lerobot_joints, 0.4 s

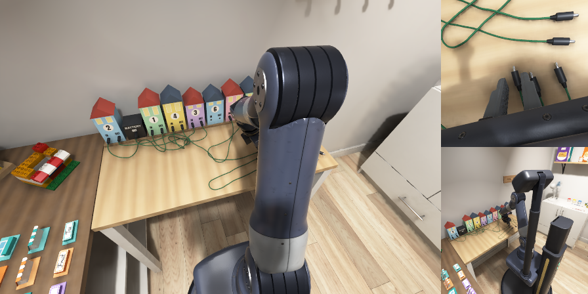R joints 10 29 98 -32 50 94, 465 -166 38, 5 -42 -91, -100 -10 -1, 21. Torso joints 326. Base. Head -16 48. Camera 17 131 601, 64 -19 -74, -28 -96 0
{"j1.pos": 10.4, "j2.pos": 28.8, "j3.pos": 97.7, "j4.pos": -31.5, "j5.pos": 50.4, "j6.pos": 93.9, "grip.pos": 19, "t1.pos": 326.2, "forward.pos": 0.0, "left.pos": 0.0, "turn_left.pos": 0.0, "pan.pos": -16.4, "tilt.pos": 47.8}

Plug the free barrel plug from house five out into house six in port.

{"j1.pos": 10.9, "j2.pos": 31.2, "j3.pos": 98.7, "j4.pos": -33.2, "j5.pos": 47.2, "j6.pos": 95.4, "grip.pos": 18, "t1.pos": 326.2, "forward.pos": 0.2, "left.pos": 0.0, "turn_left.pos": 0.0, "pan.pos": -16.4, "tilt.pos": 47.8}
